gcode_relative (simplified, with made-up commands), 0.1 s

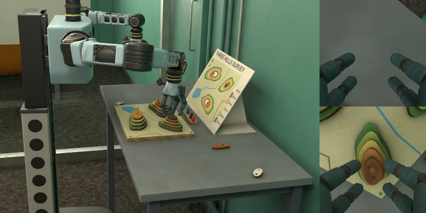R 445 -161 904, 0 1 -100, 77 64 0, 29, tips 19 -23 131, 19 22 131, -19 22 131, -19 -22 130. L 342 401 966, 0 0 -100, 78 63 0, 46, tips 19 31 131, 19 -31 131, -19 -31 131, -19 30 131. Base. Camera 163 -1782 1521, 13 93 -34, 99 -13 3

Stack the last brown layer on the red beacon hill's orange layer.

T1 G91 G1 X-0.1 Y0.0 Z7.3 A0.0 B0.0 C0.0 S29.2
T2 G91 G1 X0.0 Y0.0 Z0.0 A0.0 B0.0 C0.0 S46.0
